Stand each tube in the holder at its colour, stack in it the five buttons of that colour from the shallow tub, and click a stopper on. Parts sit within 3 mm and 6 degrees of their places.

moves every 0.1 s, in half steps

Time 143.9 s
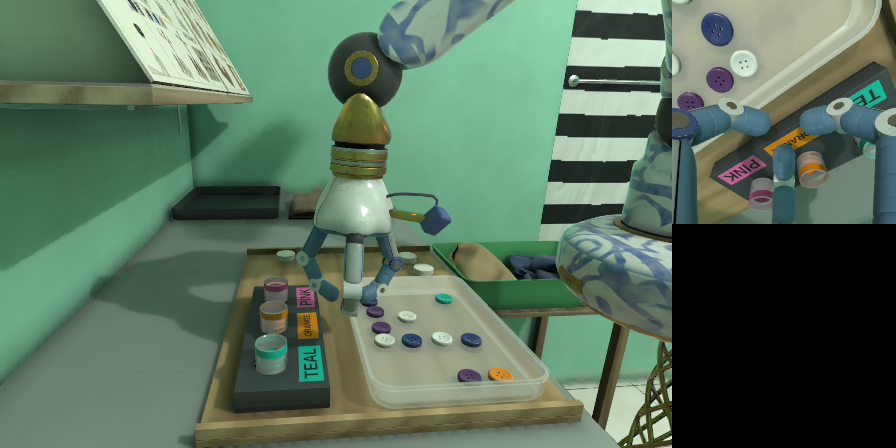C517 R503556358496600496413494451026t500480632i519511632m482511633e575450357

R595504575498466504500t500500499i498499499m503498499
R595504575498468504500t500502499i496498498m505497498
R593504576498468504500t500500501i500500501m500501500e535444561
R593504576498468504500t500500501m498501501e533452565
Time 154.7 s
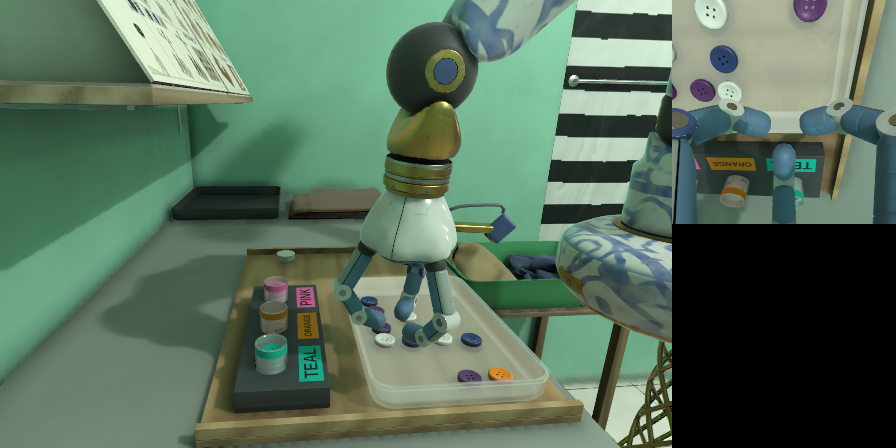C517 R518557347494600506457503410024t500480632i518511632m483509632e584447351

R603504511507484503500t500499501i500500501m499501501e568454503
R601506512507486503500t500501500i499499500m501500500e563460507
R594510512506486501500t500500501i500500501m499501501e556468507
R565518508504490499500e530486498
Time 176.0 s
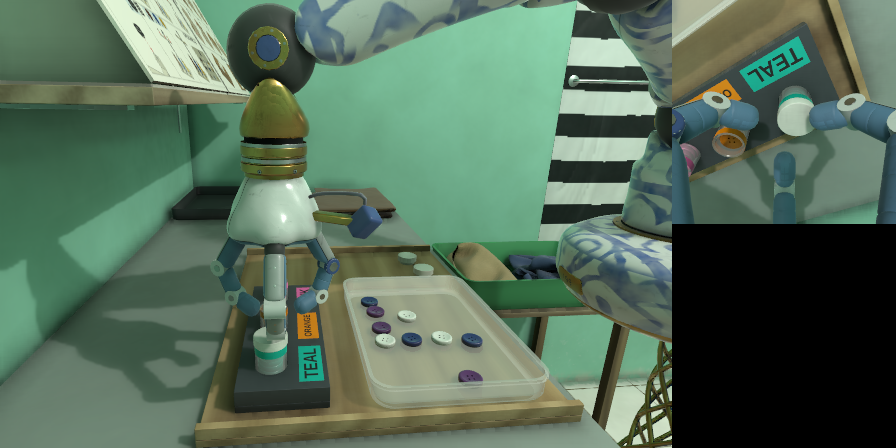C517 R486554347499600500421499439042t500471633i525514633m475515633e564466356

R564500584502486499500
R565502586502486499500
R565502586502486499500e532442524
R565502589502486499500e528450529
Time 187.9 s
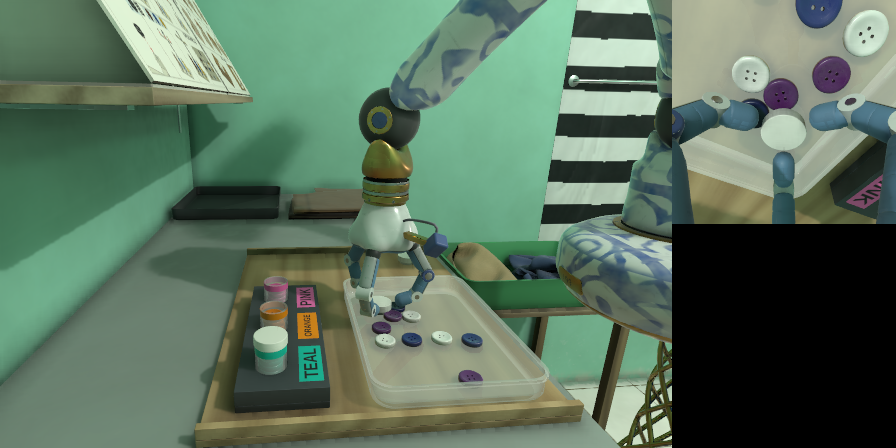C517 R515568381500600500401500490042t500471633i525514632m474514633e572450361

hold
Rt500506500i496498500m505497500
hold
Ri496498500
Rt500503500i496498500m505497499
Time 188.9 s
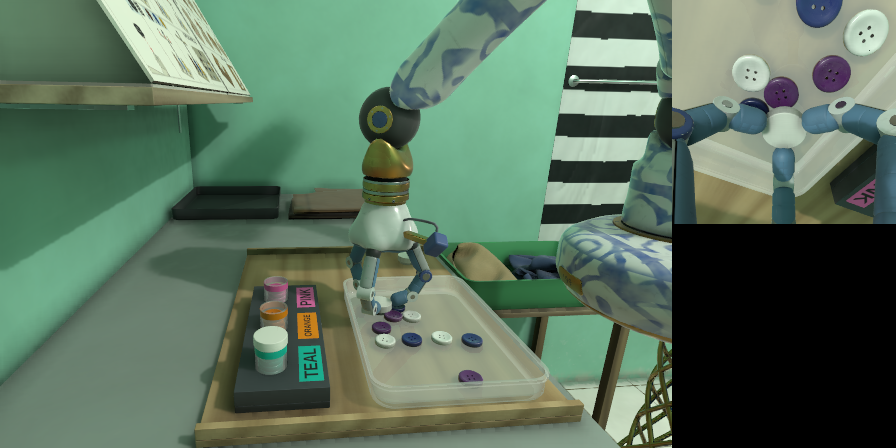C517 R515568381500600500401500490029t500477632i520511633m481511633e572450361

Rt500503498i494496496m507496496
R500496500i496497498m503498498
R500488500m503497498
R500472500t500505498i495496497m504497498
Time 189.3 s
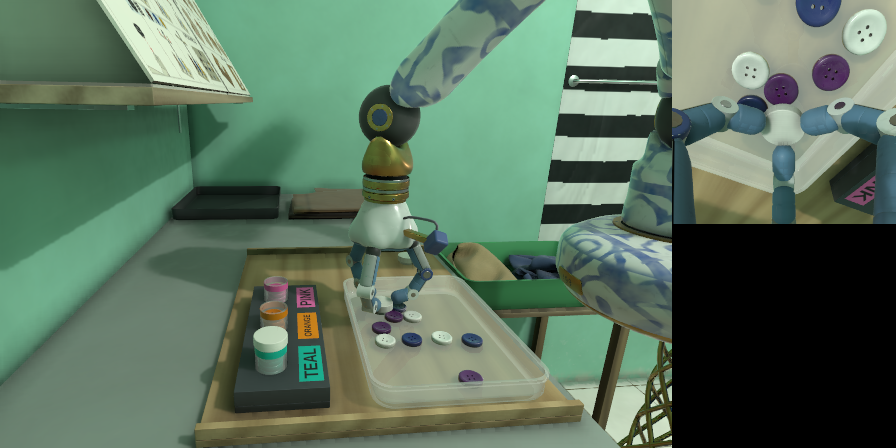C517 R515567381500600500401500490028t500477632i519511632m482510632e572449361

R500456500500496500500t500504498i496497497m504498498e520480498
R489444495500492500500
R474440484500486500500t500503498
R452450473502482499500m504497497
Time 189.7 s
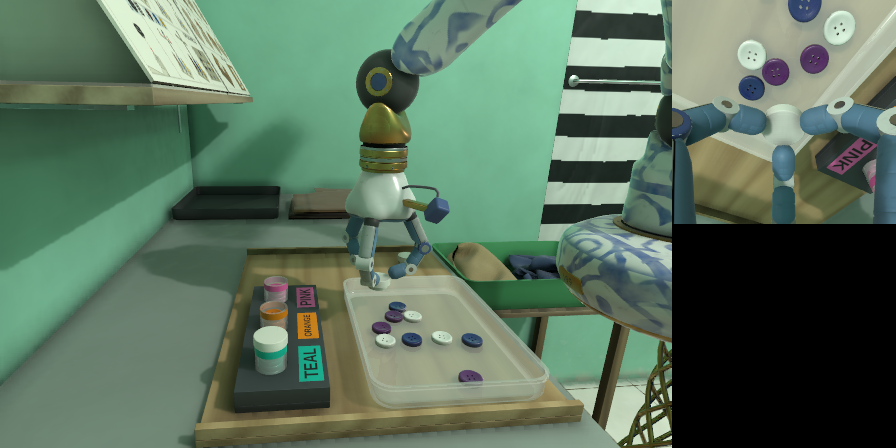C517 R514558381500600500401500486028t500477632i519510632m482510632e576445362

R430470459502478499500
R416486449500476500500
R412494447500476500500t500504498i494497497m505497497
R414494448498478501500t500505497i493496496m506496496e451562496
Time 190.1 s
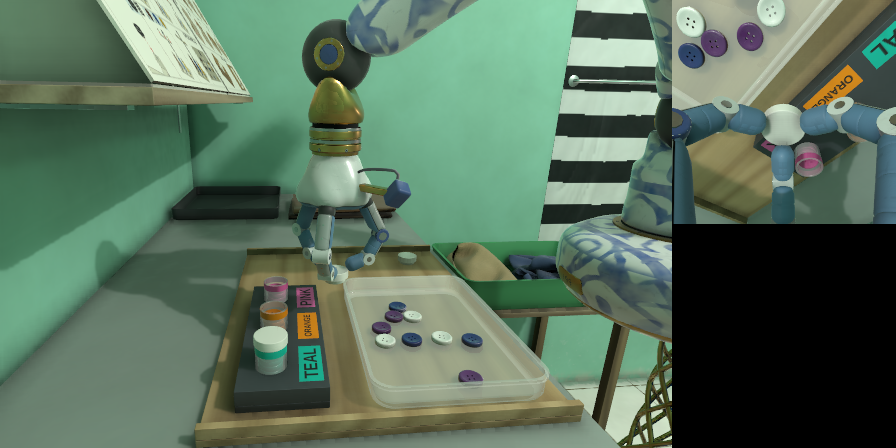C517 R497552370501600501405501468028t500477632i519510631m482510632e569453361

R416496449498478501500m507496496
R430502459498482501500
R454514473498486501500
R476518487
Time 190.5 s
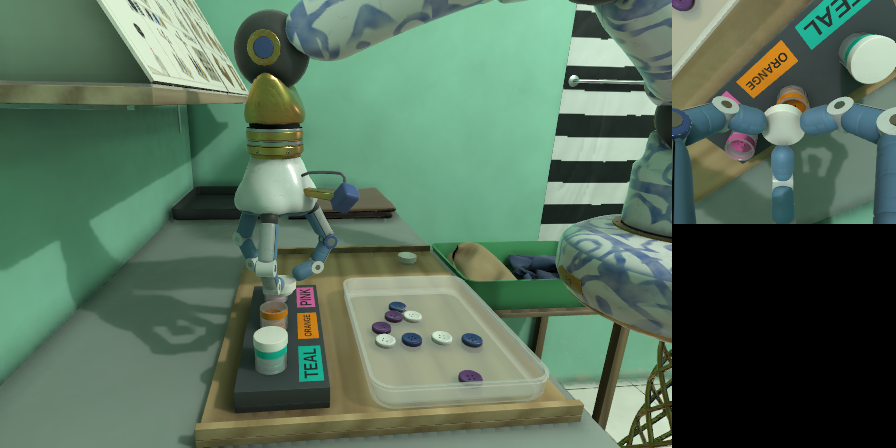C517 R483552362501600501410501456028t500477632i519510631m482509632e560466361

Ri493495496
R497504500t500503498i496497498m504498497
R500500500
hold
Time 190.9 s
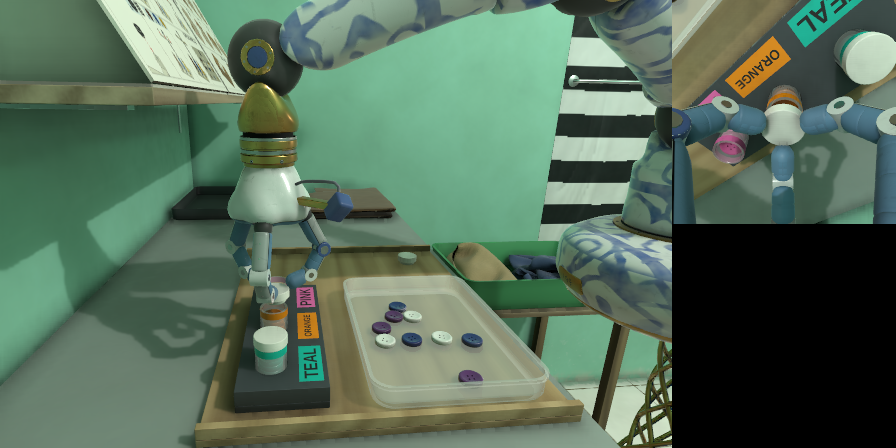C517 R482554361500600500411500455028t500477632i520510632m482510632e559467362

Rm504497498
hold
R500504500t500507496i491494494m509494495
R497516500t500513493i484490489m516491489
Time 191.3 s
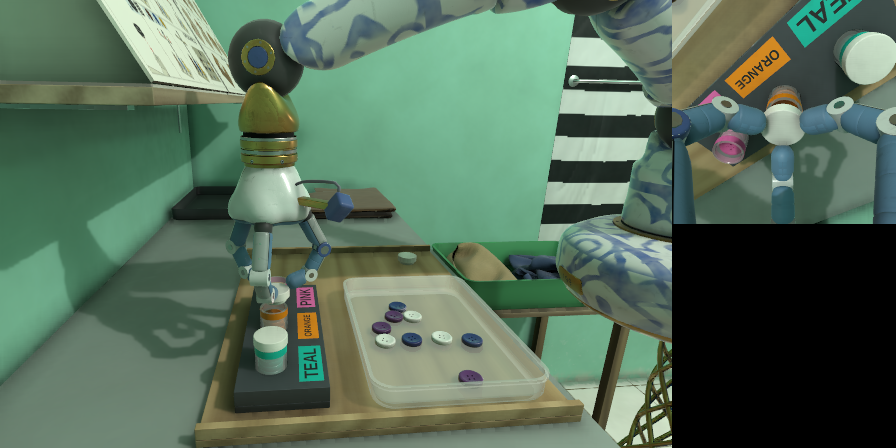C517 R482554361500600500411500455028t500477632i519510632m482509632e559467362

R497522500t500515491i481489486m518489486
R498522501
R500518500
R500520500t500516489i480488484m520488484
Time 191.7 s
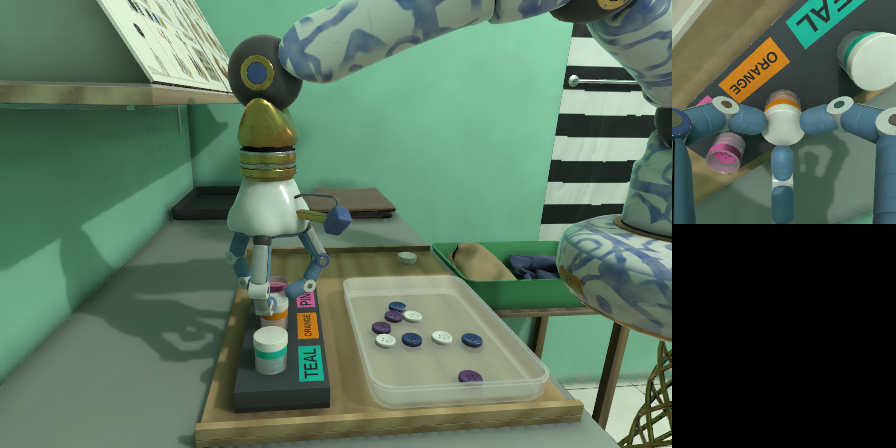C517 R481557361500600500411500455028t500477632i519510631m481509632e558469362

R500528500t500517489i479487483m521488483
R500534500i477488482m523488481
R500536500t500518489
Ri476487482
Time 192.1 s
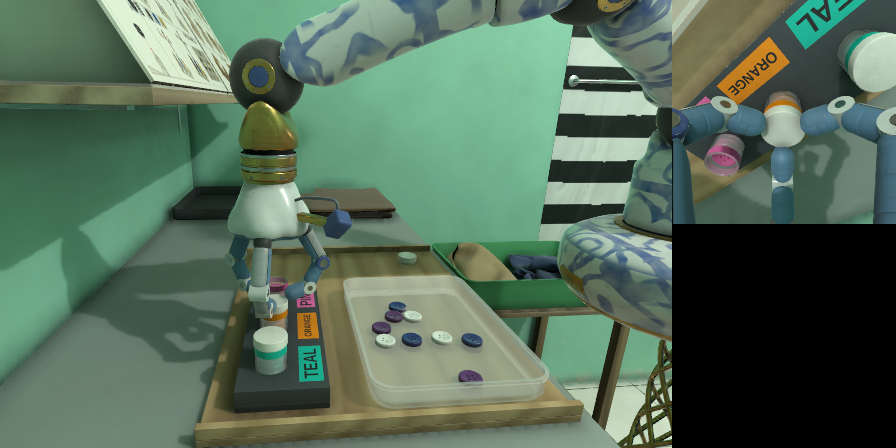C517 R481558361499600500411499455028t500477630i520510630m481509631e558470362

Rt500519490i476487482m524487481
hold
Rt500519489i475486480m525487480
R502526499
R502514499t500520489i474486480m526486479
R500504500t500521488i473486479
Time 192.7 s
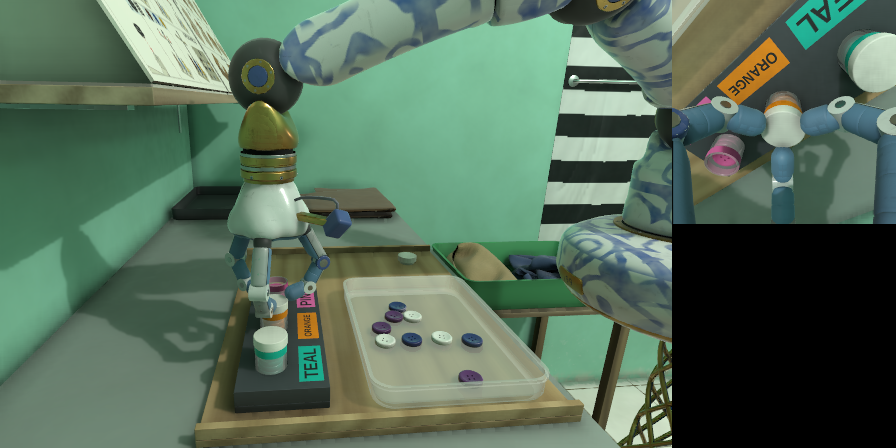C517 R481558361500600500411500455028t500477631i520510631m481510631e558469362

R500492500
R500488500i473485478m527486477
R500490500t500519487i475486478m525486478
Rt500515490i479488483m522488483
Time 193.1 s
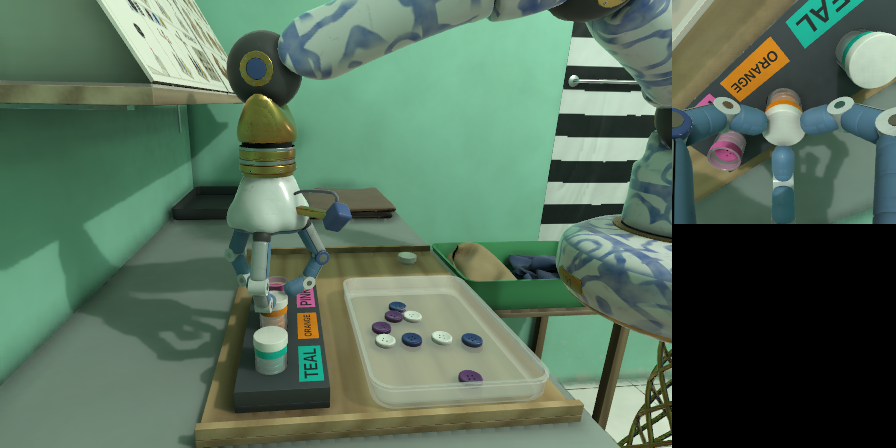C517 R481556361500600500411500455027t500478632i519511632m481510632e558468362

R500498500t500514490i480489484m520489484
hold
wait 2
R500506500t500511493i484491488m516491488
R500512500t500509495i487492491m514493491
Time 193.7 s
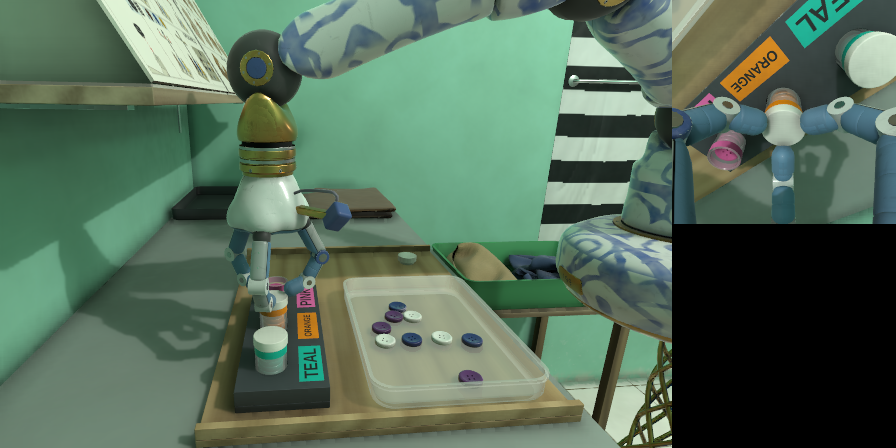C517 R481556361500600500411500455027t500478632i519511632m482510632e558468362

Rt500507496i489494493m512494493
Rt500506496i490495494m510495494
hold
Rt500505497i492496495m509496495
Rt500504497i494497496m507497496
Rt500501499i498499499m502499499
Rt500499500i501500500m499500500
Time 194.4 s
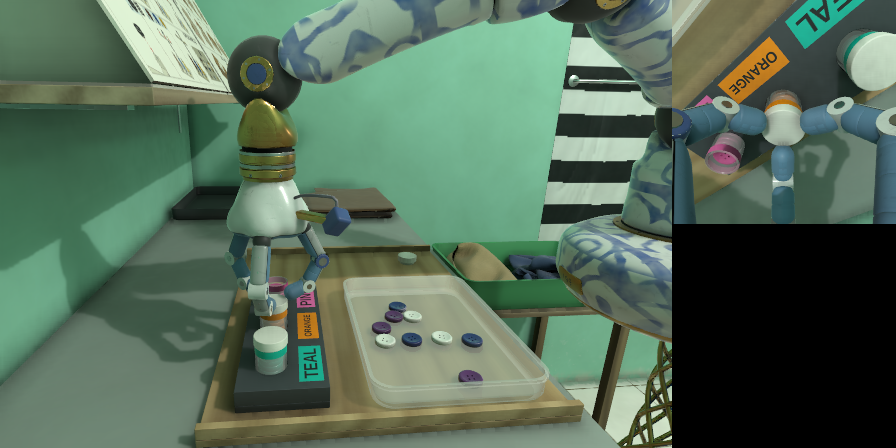C517 R481557361500600500411500455028t500477632i519511632m482510632e558469362

Ri501501500m499501500
Rt500498500i502501500m498501500
Rt500497500i503502500m497502500
Rt500494500i505503500m494504500
Ri504503501m495504501
